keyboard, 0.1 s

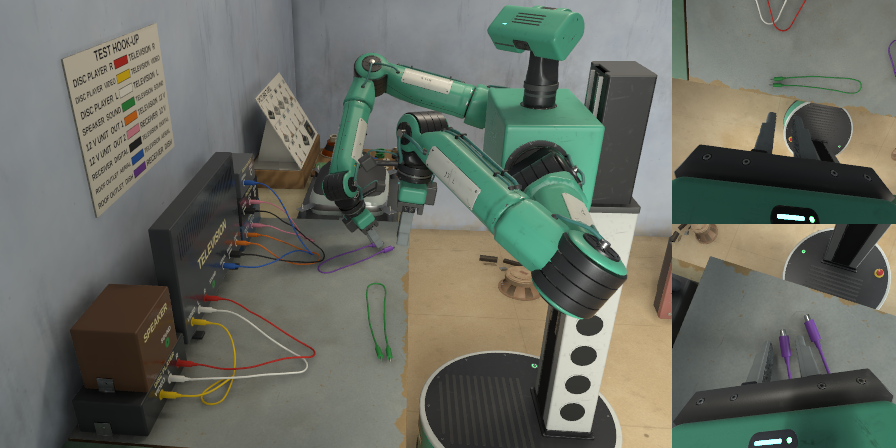R 93 788 1486, 46 87 19, 39 0 -92, 30. L 117 535 1026, -14 99 1, 11 0 99, 22. Base. Camera 809, -1 44 90, 100 2 0

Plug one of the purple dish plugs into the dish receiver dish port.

R> f2
